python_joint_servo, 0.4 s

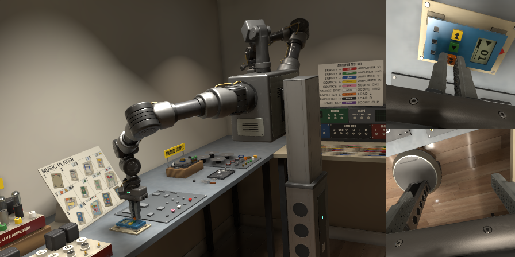R joints 9 135 5 128 -69 44 135, 305 -465 436, 0 0 -100, 0 -100 0, 110. L joints 89 68 -120 101 -60 -6 34, 415 504 43, 0 0 -100, 100 4 0, 11. Torso joints 788. Base. Camera -642 1603 623, 55 -82 -16, -83 -55 -9
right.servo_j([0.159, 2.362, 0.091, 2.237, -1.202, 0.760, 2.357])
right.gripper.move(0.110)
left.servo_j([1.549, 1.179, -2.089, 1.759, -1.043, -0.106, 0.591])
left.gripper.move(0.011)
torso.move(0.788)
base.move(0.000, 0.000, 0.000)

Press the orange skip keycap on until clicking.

left.servo_j([1.530, 1.171, -2.090, 1.747, -1.025, -0.111, 0.587])
left.gripper.move(0.007)
